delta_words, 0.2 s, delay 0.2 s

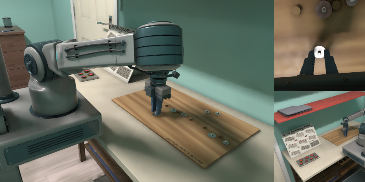R 88 454 780, 0 100 0, 57 0 -82, 20. Base. Camera 484, 1 43 90, 100 -2 0

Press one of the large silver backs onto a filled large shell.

R down 6 B500500500
